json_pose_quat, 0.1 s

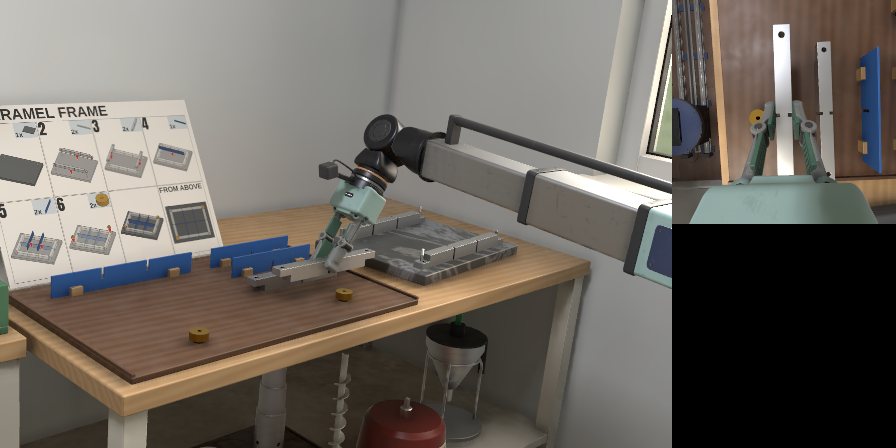R 856 93 69, 1 54 -84, 100 -2 1, 20. Base. Camera -152 1133 521, 67 -70 -26, -70 -71 9
{"arm": {"position": [0.856, 0.093, 0.069], "rotation": [0.197, -0.683, -0.673, -0.204], "gripper": 0.020}, "base": [0.000, 0.000, 0.000]}

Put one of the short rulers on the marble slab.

{"arm": {"position": [0.868, 0.059, 0.109], "rotation": [0.176, -0.755, -0.590, -0.224], "gripper": 0.000}}
